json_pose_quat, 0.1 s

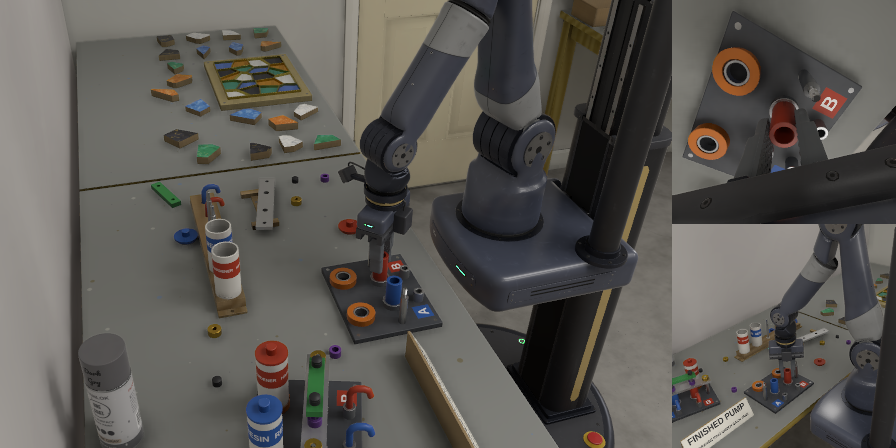R 328 76 56, 0 0 -100, -71 -70 0, 24. Base. Camera 702 975 808, -25 -78 -57, -96 30 2
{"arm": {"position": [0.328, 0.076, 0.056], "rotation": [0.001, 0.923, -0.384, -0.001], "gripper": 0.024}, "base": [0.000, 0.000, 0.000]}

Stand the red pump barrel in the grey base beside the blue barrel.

{"arm": {"position": [0.328, 0.076, 0.053], "gripper": 0.019}}
